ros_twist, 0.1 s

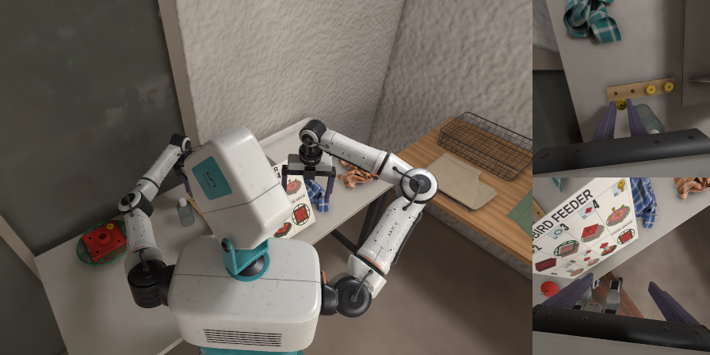R 413 -152 299, 0 0 -100, 0 -100 0, 128. L 612 305 90, 0 0 -100, -74 -68 0, 24. Base. Camera -359 -70 1120, 72 4 -69, 6 -100 0

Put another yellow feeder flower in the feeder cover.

right_twist: {linear: {x: 0.000, y: 0.000, z: 0.000}, angular: {x: 0.00, y: 0.00, z: 0.00}}
right_gripper: {position: 0.128}
left_twist: {linear: {x: -0.036, y: 0.184, z: 0.019}, angular: {x: 0.00, y: 0.00, z: 0.00}}
left_gripper: {position: 0.017}
cmd_vel: {linear: {x: 0.000, y: 0.000}, angular: {z: 0.00}}
